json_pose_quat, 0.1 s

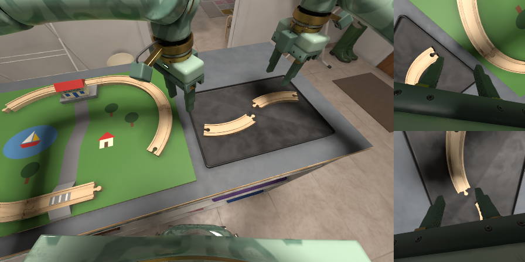R 567 -226 936, -3 3 -100, -93 -37 1, 56. L 467 45 936, 0 0 -100, 71 70 0, 56. Base. Camera 200 1 1216, 53 1 -85, 1 -100 0
{"right": {"position": [0.567, -0.226, 0.936], "rotation": [0.004, -0.827, 0.563, 0.018], "gripper": 0.056}, "left": {"position": [0.467, 0.045, 0.936], "rotation": [0.003, 0.385, 0.923, -0.001], "gripper": 0.056}, "base": [0.000, 0.000, 0.000]}

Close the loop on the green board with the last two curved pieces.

{"right": {"position": [0.578, -0.269, 0.937], "rotation": [0.000, -0.780, 0.626, 0.009]}, "left": {"position": [0.453, -0.018, 0.937], "rotation": [0.002, 0.543, 0.840, -0.002]}}
